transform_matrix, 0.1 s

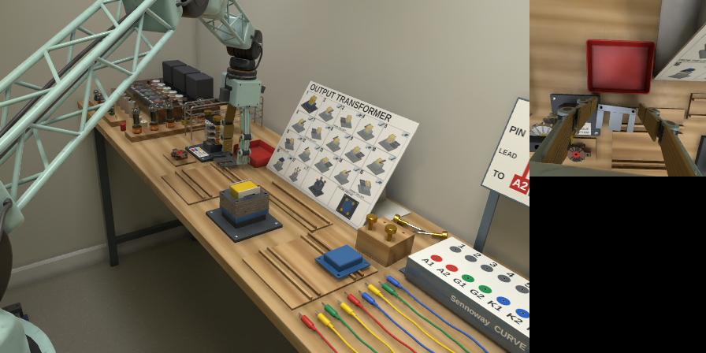R 811 659 38, -8 0 -100, -11 -99 1, 102. Camera 104 -513 639, 52 73 -45, 83 -56 5
matrix: 0.991 -0.108 -0.081 0.811 -0.108 -0.994 -0.002 0.659 -0.080 0.011 -0.997 0.038; gripper: 0.102

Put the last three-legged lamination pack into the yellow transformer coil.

matrix: 0.991 -0.108 -0.077 0.811 -0.108 -0.994 0.001 0.659 -0.077 0.007 -0.997 0.034
